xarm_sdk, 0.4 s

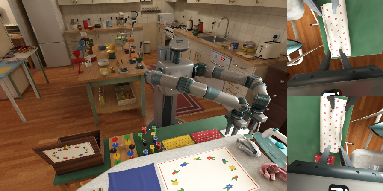R 666 127 814, 0 1 -100, 100 -3 0, 36. L 665 282 813, 0 -1 -100, -100 2 0, 36. Base. Camera 1228 -625 1633, -81 22 -54, 28 96 -3
right.set_servo_cartesian([666.2, 126.5, 813.6, -179.9, -0.3, 88.3])
right.set_gripper_position(241)
left.set_servo_cartesian([665.2, 282.1, 813.4, -179.8, -0.4, -91.2])
left.set_gripper_position(236)
base.move(0.0, 0.0, 0.0)

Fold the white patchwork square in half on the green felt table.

right.set_servo_cartesian([662.4, 127.1, 833.6, -179.9, -0.3, 88.3])
right.set_gripper_position(263)
left.set_servo_cartesian([660.8, 282.5, 832.5, -179.9, -0.4, -91.2])
left.set_gripper_position(267)
